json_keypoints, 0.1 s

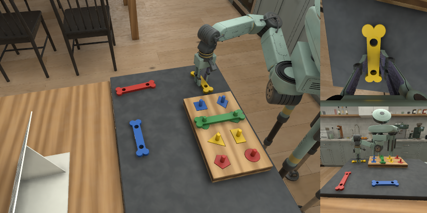R 559 -108 21, 0 0 -100, 83 56 0, 31. Base. Camera 555 789 822, 15 -64 -75, -98 -22 -1
{"arm": {"points": [558.8, -107.5, 140.7, 537.8, -121.9, 20.7, 579.6, -93.4, 20.7]}, "base": [0.0, 0.0, 0.000]}

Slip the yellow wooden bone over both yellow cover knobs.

{"arm": {"points": [558.4, -106.6, 165.7, 542.0, -119.7, 45.7, 574.4, -93.8, 45.7]}, "base": [-0.1, -0.1, 0.000]}
